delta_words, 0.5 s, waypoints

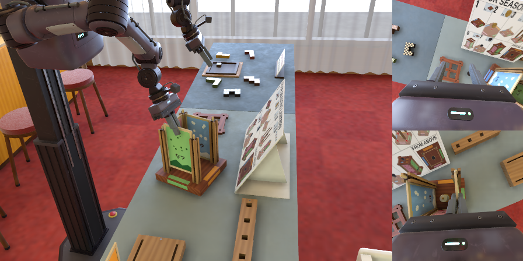R -101 661 1042, 38 89 -24, -52 0 -85, 4. L 23 559 1412, 50 87 -2, -3 0 -100, 58. Base. Camera 1694, -3 54 84, 100 6 0

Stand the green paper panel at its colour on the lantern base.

R down 28 near 1 tipaway 0 close 4 L right 0 tipaway 0 B500500500
